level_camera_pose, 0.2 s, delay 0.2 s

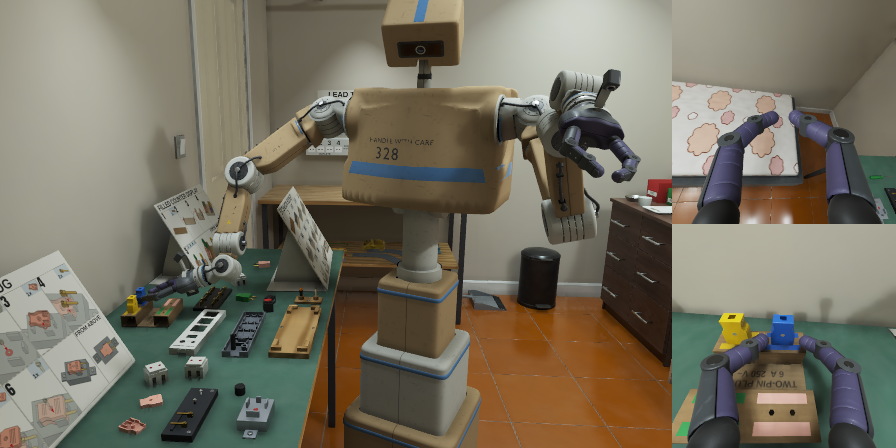R -523 530 1343, -94 33 3, 3 0 100, 35, tips 0 -26 146, 0 26 146. L 360 94 676, -18 44 -88, -97 -22 9, 11, tips 0 14 146, 0 -14 146. Base. Camera 587, 0 24 97, 100 0 0
R369633586406533503503500600035t500500500i500500500 L590524419482544412403478509011t500500500i500500500 B500500500

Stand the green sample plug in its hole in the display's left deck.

R377628588418558503505502600044t500496500i500504500 L590523419482544412403478509011
